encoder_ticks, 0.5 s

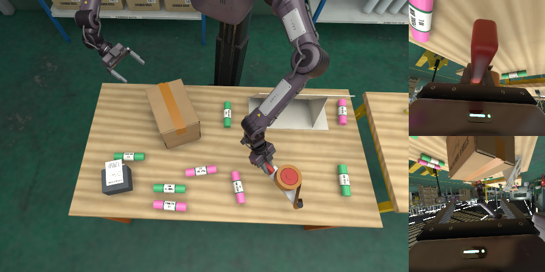R joints 60 72 -81 93 -38 52 34, 471 -205 320, 3 92 -38, -100 3 0, 110. L joints 81 47 -132 74 -52 -30 -162, 497 505 117, 17 58 -79, -96 28 0, 22. Torso joints 894. Base. Camera 898 418 1153, -35 -21 -91, -51 86 -1
2732,2863,1124,3104,1611,2638,2437,110,2975,2580,542,2890,1452,1708,209,22,894,0,0,2048

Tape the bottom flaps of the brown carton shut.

2744,2873,1127,3118,1607,2638,2450,110,2993,2587,541,2912,1431,1691,218,0,846,0,0,2048
